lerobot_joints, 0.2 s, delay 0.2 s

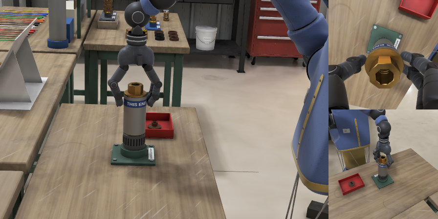R joints 145 -1 -134 99 -37 48 -12, 710 123 197, 0 0 -100, -92 -39 0, 73, tips 0 -49 176, 15 47 178, -15 47 178. Torso joints 452. Camera 491 1727 750, 7 -94 -34, -99 -9 5
{"j1.pos": 145.2, "j2.pos": -1.2, "j3.pos": -134.2, "j4.pos": 98.7, "j5.pos": -36.9, "j6.pos": 48.2, "j7.pos": -11.6, "grip.pos": 48, "thumb_x.pos": 0.0, "thumb_y.pos": -48.6, "thumb_z.pos": 176.3, "index_x.pos": 15.2, "index_y.pos": 47.4, "index_z.pos": 177.7, "middle_x.pos": -15.2, "middle_y.pos": 46.9, "middle_z.pos": 177.9, "t1.pos": 452.2}

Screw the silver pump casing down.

{"j1.pos": 149.7, "j2.pos": -5.6, "j3.pos": -141.9, "j4.pos": 99.4, "j5.pos": -23.1, "j6.pos": 50.6, "j7.pos": -54.8, "grip.pos": 49, "thumb_x.pos": 0.0, "thumb_y.pos": -48.3, "thumb_z.pos": 176.4, "index_x.pos": 15.2, "index_y.pos": 48.4, "index_z.pos": 177.7, "middle_x.pos": -15.2, "middle_y.pos": 47.2, "middle_z.pos": 178.0, "t1.pos": 451.9}
